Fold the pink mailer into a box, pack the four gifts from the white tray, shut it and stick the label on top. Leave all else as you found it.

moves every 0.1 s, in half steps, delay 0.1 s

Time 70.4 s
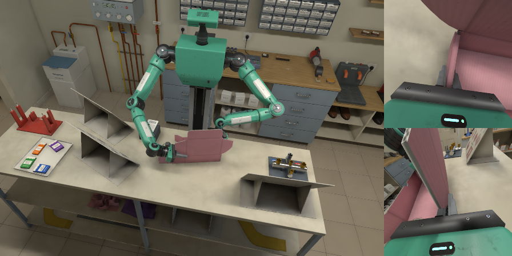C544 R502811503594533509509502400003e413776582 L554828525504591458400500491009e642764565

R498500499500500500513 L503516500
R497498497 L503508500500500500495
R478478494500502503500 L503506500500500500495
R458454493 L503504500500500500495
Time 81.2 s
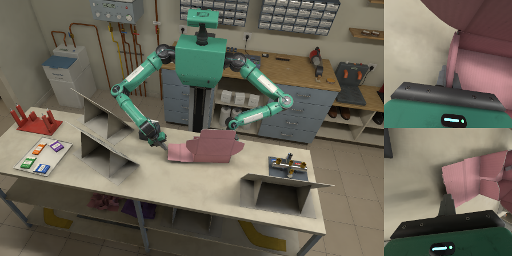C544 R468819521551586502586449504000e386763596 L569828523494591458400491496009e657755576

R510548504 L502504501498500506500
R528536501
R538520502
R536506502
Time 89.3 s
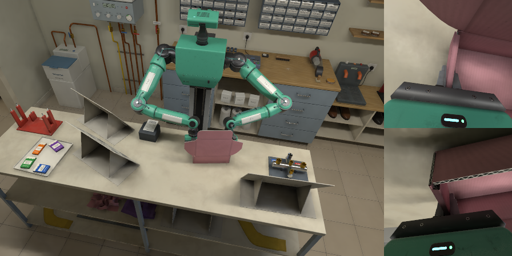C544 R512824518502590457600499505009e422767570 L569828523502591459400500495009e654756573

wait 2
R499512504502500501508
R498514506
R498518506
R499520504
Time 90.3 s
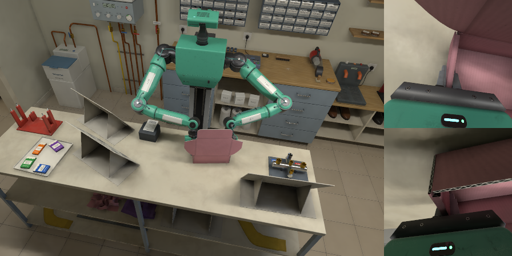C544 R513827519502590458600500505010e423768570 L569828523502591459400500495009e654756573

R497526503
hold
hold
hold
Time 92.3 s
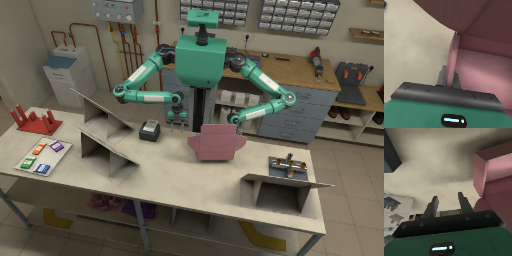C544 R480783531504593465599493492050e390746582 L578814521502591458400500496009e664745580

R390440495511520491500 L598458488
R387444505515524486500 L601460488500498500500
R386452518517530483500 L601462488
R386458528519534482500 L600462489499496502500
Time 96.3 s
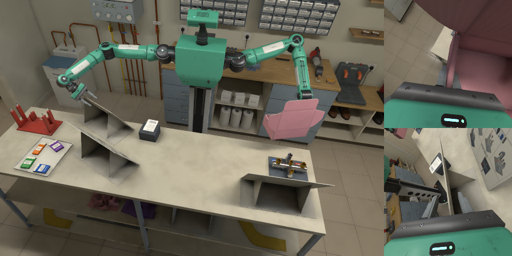C544 R347770577574566491448548429050e358718658 L690791552507591458401500484009e676691652

hold
R500498500
R500498500500500500460
R502498501500500500479
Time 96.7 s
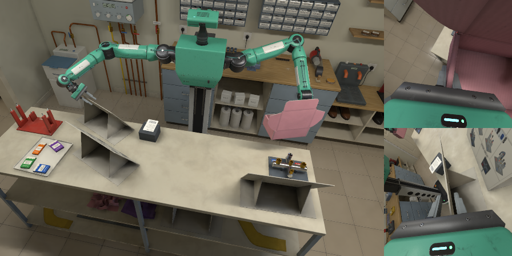C544 R347770577575566491448549429011e358719657 L690791552507591458401500484009e676691652

hold
hold
hold
R500496503
R500484503
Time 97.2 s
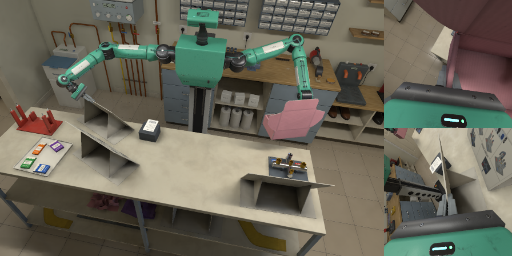C544 R347769577575566491449549430003e358719657 L690791552507591458401500484009e676691652

R502468501
R502454501
R500446503
R500462503
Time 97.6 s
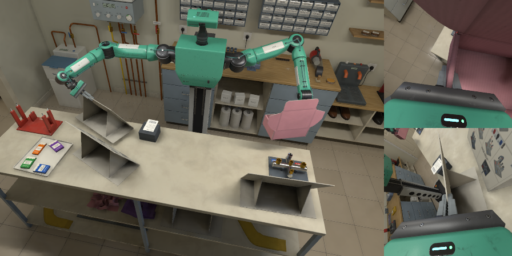C544 R346761577574566491448549429003e358717658 L690791552507591458401500484009e676691652

R502484501
hold
hold
R511466499
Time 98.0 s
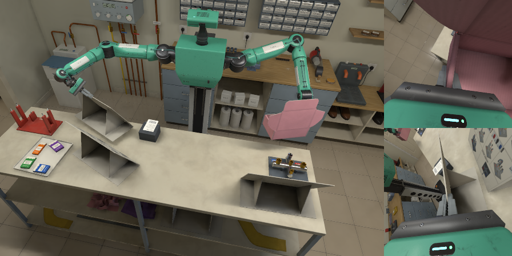C544 R346760577574566491448548429003e358717658 L690791552507591458401500484009e676691652

R525432495
R546416490500498500500
R567420484498496499500
R589442477498494499500
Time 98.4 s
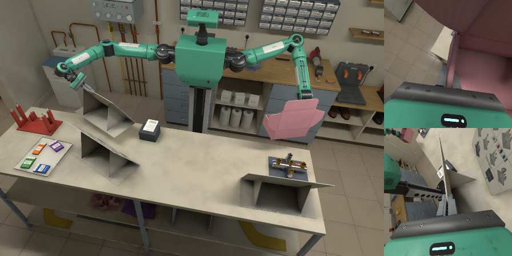C544 R356745574574566492449548429003e359715661 L690791552507591458401500484009e676691652

R604468472500492497500
R611486470501490498500
R614494470500492500500
R614496470500492500500
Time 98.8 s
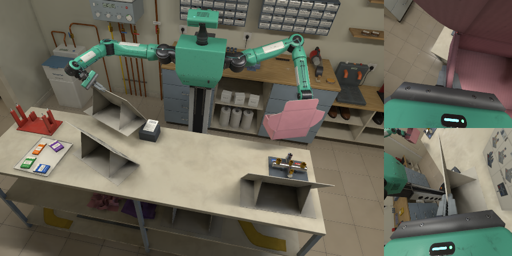C544 R376741569575566496453549426003e359714661 L690791552507591458401500484009e676691652

R614496470500492497500
R613496468500492497500
R614496470501492498500
R614496470500492500500e496524446
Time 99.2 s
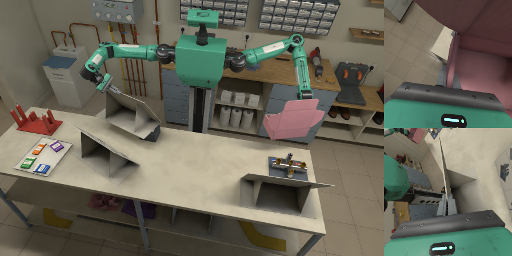C544 R400740563575566500457549424003e358717656 L690791552507591458401500484009e676691652

R613496468498492499500e498522442
R613496468500492497500e501524429
R613496471501492498500
R614496470501492498500
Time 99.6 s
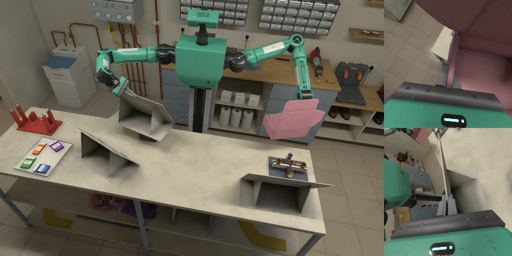C544 R428740556575566505463549421003e359724639 L690791552507591458401500484009e676691653

R611498470500492497500
R613498471500492497500
R613498471500492500500
R613498471500492500500
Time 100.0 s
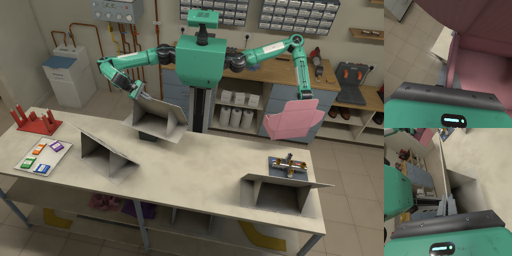C544 R450740551575566509467549419003e361729625 L690791552507591458401500484009e676691653

R613498471500492497500
R612500473500492497500e546516402 L500498503499500502500
R612500473501494498500e553508400
R610498474501494498500
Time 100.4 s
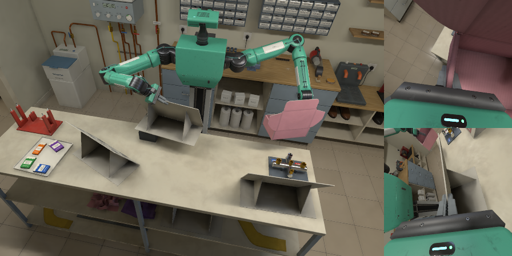C544 R477740544574566514472548417003e373734598 L691791552507591458401500484009e676690653

R610498474501492498500
R610498471500492500500
R612500473500492500500
R612500473501494498500 L497496503
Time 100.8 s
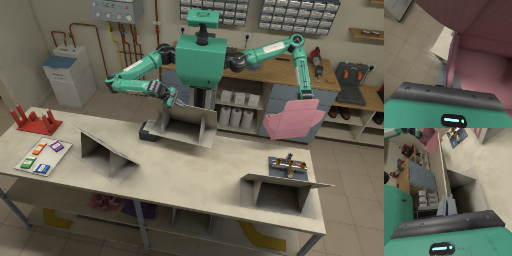C544 R502741538572566518477548415003e389735578 L691791552507591458401500484009e676691653

R610500471501494498500
R609506473501492498500
R605516475501492498500
R592542477498494499500
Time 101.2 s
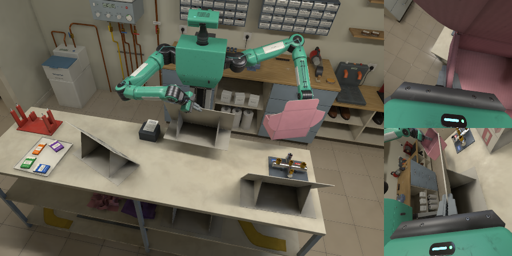C544 R524742533572566523482549415003e404735566 L690791552507591458401500484009e675690653

R572570481500496500500e561526473
R546590490
R525596493501498498500
R510582498
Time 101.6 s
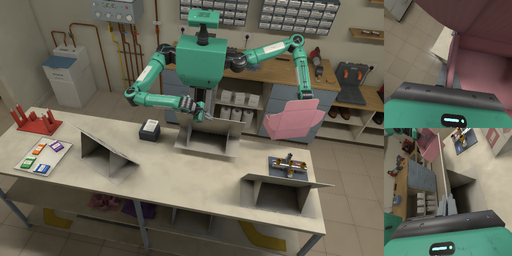C544 R538758530571566524484548414003e418741560 L691791552507591458401500484009e675690653

R502560501502500501500
R499534502
R499518502502500501537
R497510503
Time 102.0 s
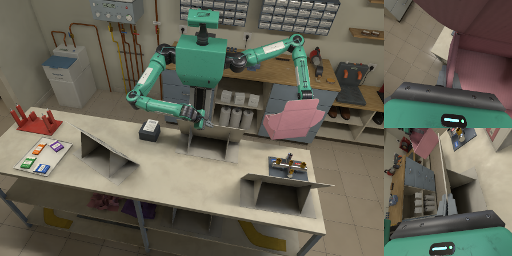C544 R539769529571566525485549414004e420748561 L690791552507591458401500484009e675690653

hold
hold
hold
hold
R496494502
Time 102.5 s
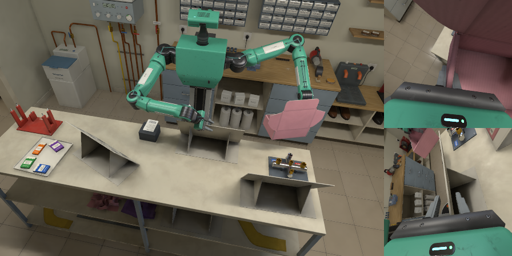C544 R539770529571566525485549414040e420749562 L690791552507591458401500484009e675690653

R477476496
R453454490499500502530
R430436492496494505500
R416428499494488513500
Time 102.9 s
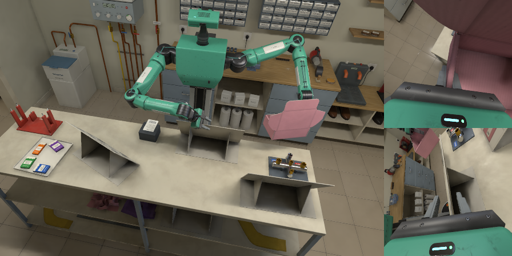C544 R531762527569567525485548413065e415744562 L690791552507591458401500484009e675690653

R410428509492480522500
R403430516488474529500
R395442520482472532500
R385456519478470531500
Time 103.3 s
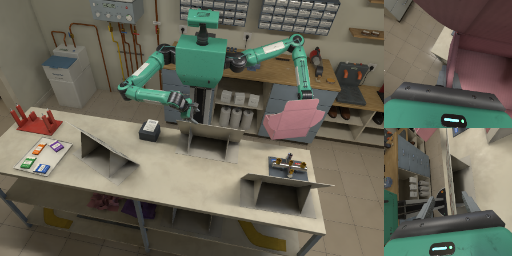C544 R513749528554580528491538408070e409732563 L690791552507591458401500484009e675690653

R379468519477470530500
R375474518477472530500
R376476517478472528500
R378476515478470528500e449454543
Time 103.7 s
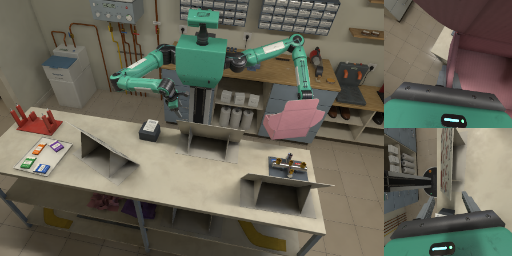C544 R488743531531593521504520402070e398721569 L690791552507591458401500484009e675690653

R378474515475470529500e445434553
R378474515475472529500e439430566
R383474515478474526500e448442566
R399478512482478524500e458462557
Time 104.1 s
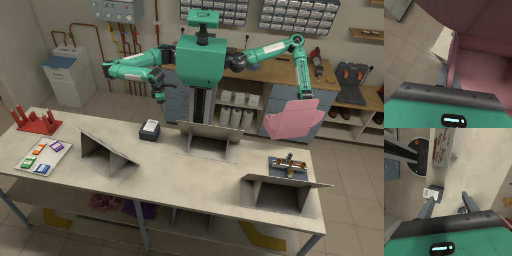C544 R459737533507600505525503403070e382706584 L690791552507591458401500484009e675690653

R438486507490486515500
hold
hold
hold
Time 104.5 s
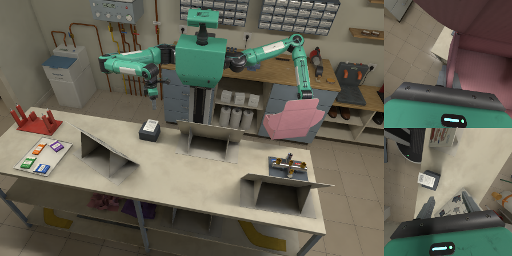C544 R451735534500600500531500405070e379703588 L690791552507591458401500484009e676690653

hold
hold
R495498506
R495498506
